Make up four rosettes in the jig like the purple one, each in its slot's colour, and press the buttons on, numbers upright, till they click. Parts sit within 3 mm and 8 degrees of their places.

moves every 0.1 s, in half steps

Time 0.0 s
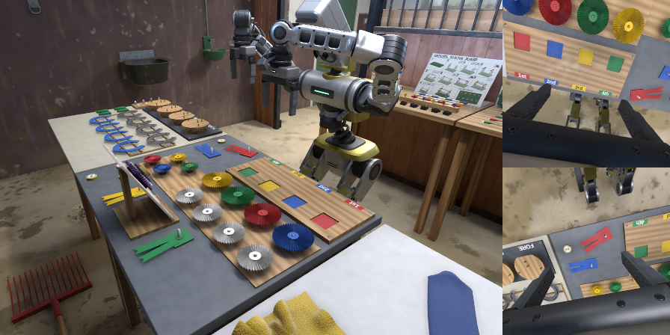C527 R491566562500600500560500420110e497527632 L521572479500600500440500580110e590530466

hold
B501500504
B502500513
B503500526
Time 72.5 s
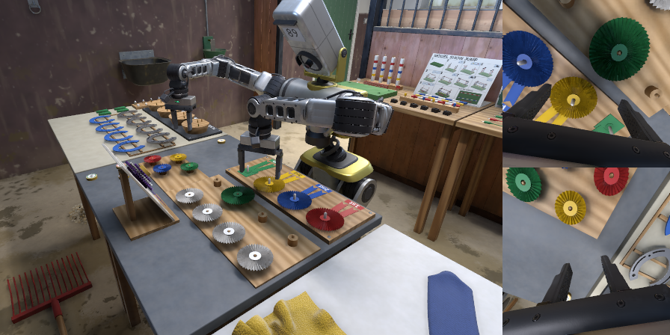C527 R432610542500600500403500522048e466560605 L504619463500600500408500539109e556556413

L425508435
L437516448
L458518466
L479518482
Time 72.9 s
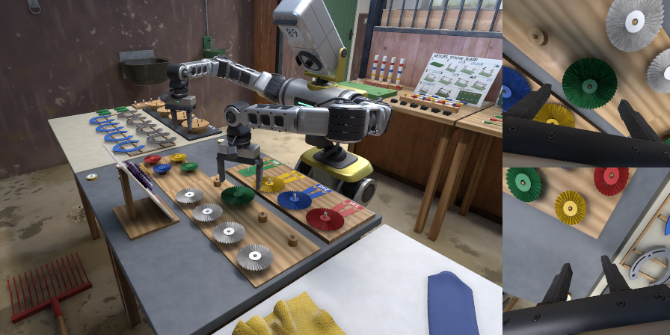C527 R432610542500600500403500522048e466560605 L491622452501600500408501539109e552560414

L493512493
L498506500
hold
hold
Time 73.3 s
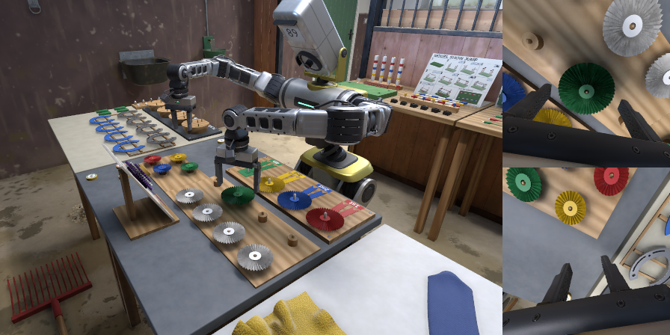C527 R432610542500600500403500522048e466560605 L490623451500600500408500539109e551561414

L500512502e498500502
L500526502e496506501
L500532502e496514499
L500530502e498510500
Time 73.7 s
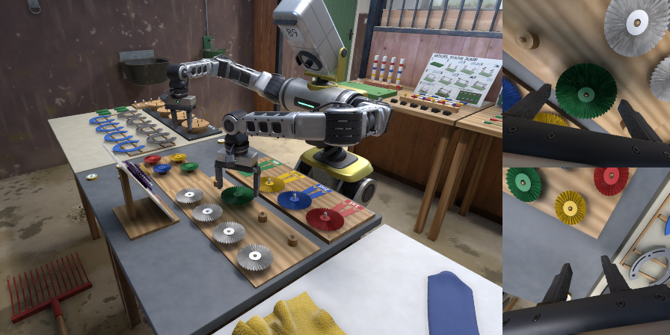C527 R432610542500600500403500522048e466560605 L490628451500600500408500539109e551562415

L500520500500502500500e498508500
L498508500500502500491
hold
L500502500
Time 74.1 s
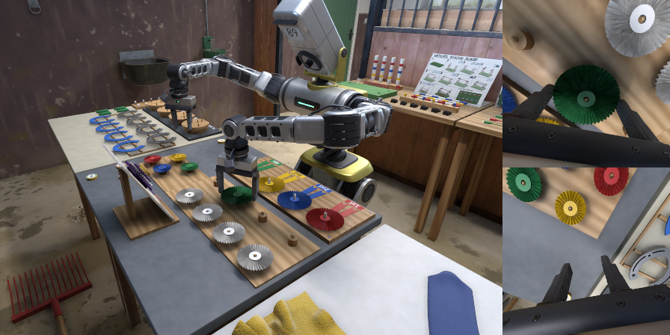C527 R432610542500600500403500522048e466560605 L490631451500600500408500540102e550563415

hold
L500500500
L500490500
L500476500
L501462504
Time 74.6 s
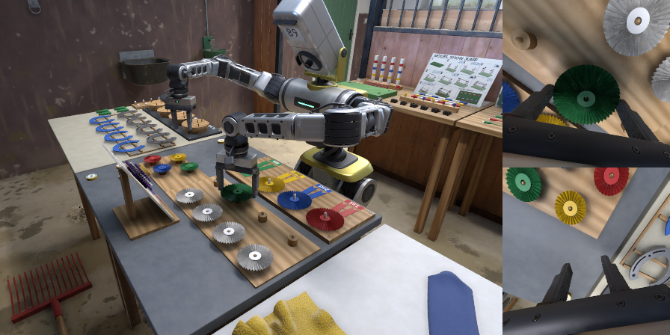C527 R432610542500600500403500522048e466560605 L490627451500600500408500539102e551562415

L502454511
L505458538
L510470567
L515484592
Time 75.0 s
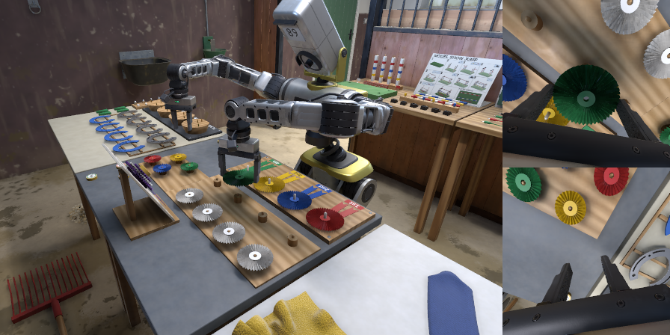C527 R432610542500600500403500522048e466560605 L491619462500600499408500539102e549558417

L516494609
L517502615e452484550
L518504613
L516510601
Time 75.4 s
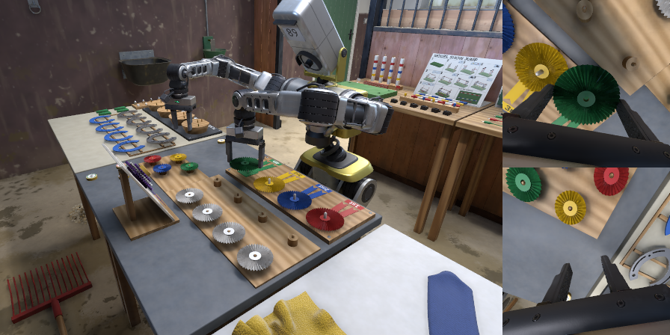C527 R432610542500600500403500522048e466560605 L495620486500600499408501539102e539554427

L513514582
L509518552
L505516527
L502510511
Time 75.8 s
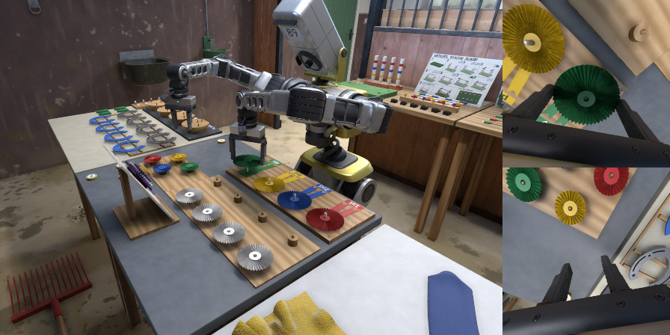C527 R432610542500600500403500522048e466560605 L497623496500600499408500539102e533555435

hold
hold
hold
L500512500
L500524500500500502500
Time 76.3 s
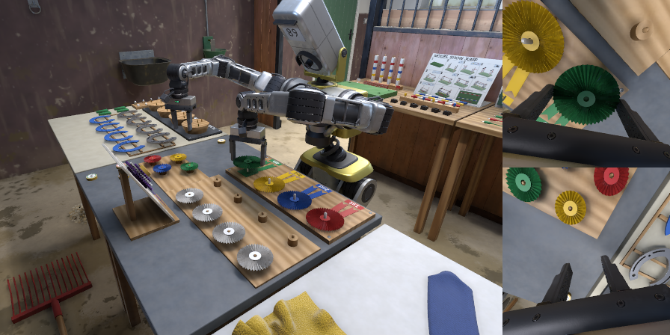C527 R432610542500600500403500522048e466560605 L497625496500600500408500539102e533556435

L500530500
L500530500
L500528500
L500524500
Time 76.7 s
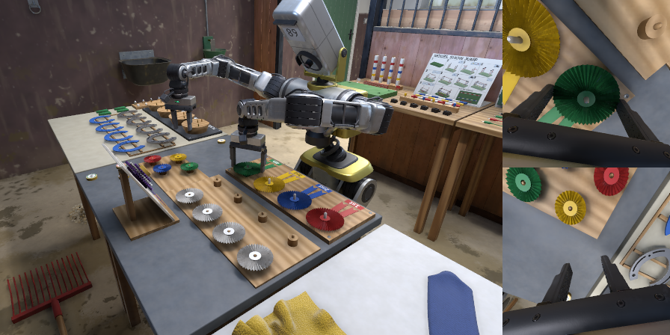C527 R432610542500600500403500522048e466560605 L497630496499600499408500539102e532559435

L500516500
L500510500500500500508
hold
hold
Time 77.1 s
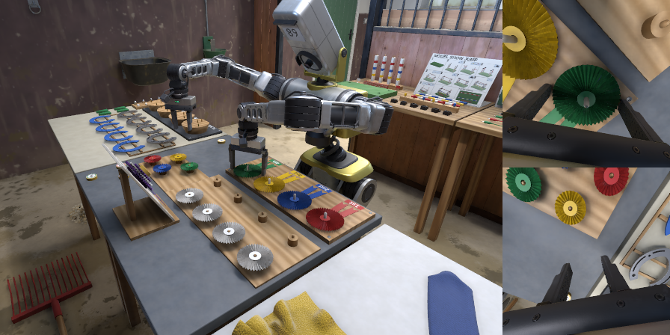C527 R432610542500600500403500522048e466560605 L497633496499600499408500539110e531560435

hold
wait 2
L498486500
L498470498
L502452490
